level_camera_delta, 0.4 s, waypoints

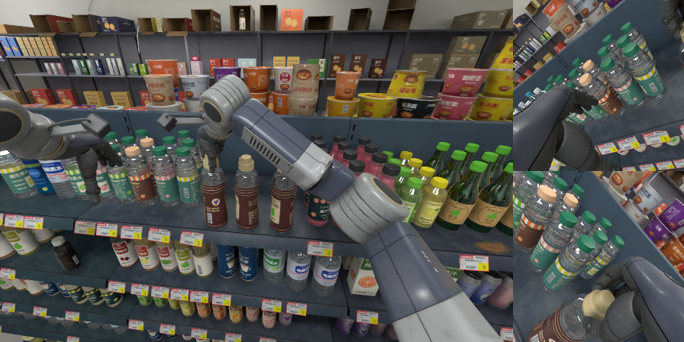R -125 253 512, -6 98 17, -40 -18 90, 34, tips 15 22 124, 21 70 125, 4 71 125, -12 64 122, -27 85 109. L -324 235 395, -3 98 21, 15 21 -97, 96, tips 15 12 123, 21 -106 124, 4 -106 125, -13 -107 122, -28 -104 102. Camera 459, 0 48 88, 100 0 0

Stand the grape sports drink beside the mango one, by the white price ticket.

R500501501500500500487t500499500i500501500m500501500r500501500l500501500 L500500501500500500500
